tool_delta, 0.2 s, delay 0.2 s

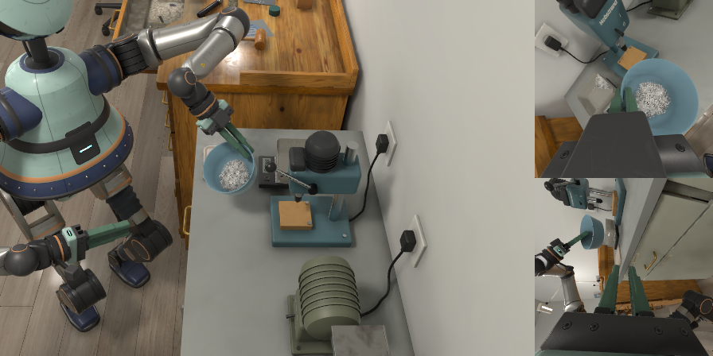R -274 1019 731, 80 22 56, -17 98 -13, 16. L 9 905 895, 67 72 -21, -61 36 -71, 5. Camera 1075, 5 74 67, 100 -7 0

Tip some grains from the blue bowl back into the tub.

R500500500 L499405504515510537495
